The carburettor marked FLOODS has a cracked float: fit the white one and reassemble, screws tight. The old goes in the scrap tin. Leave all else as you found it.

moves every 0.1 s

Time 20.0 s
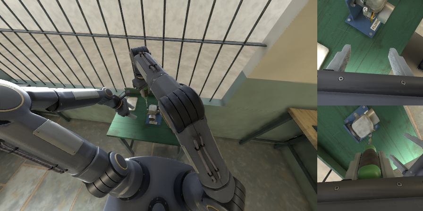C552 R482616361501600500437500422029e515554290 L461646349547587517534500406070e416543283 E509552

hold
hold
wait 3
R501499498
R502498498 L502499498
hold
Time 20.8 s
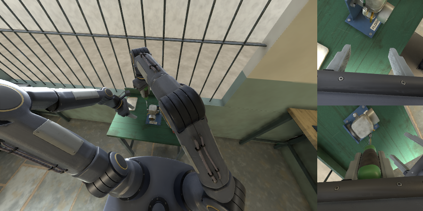C552 R482616361500600500437500423029e515554290 L462646349547587517534500406070e416543283 E509552

hold
hold
R501503497
R502506496
R502509497
R501508499500496500500
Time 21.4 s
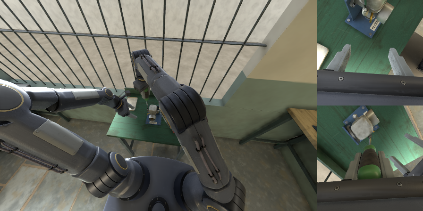C552 R482618360500600500437500423029e515553289 L462646349547587517534500406070e416543283 E509552

R501506499500476500500
R501503499500453500500
R501503499500440500500
R501502499500437500500 L501500500
R501502498500438500500
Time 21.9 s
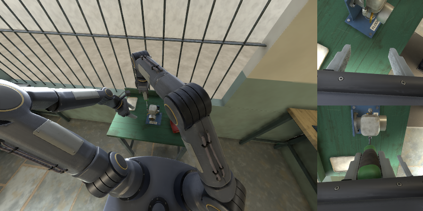C552 R482619360501600500507500400029e519553292 L462646349547587517534500406070e416543283 E509552

R501502498499438500500 L501499499
R501502498499438500500
R501502498499437500500
R502502498499437500500
R502502498498438500500
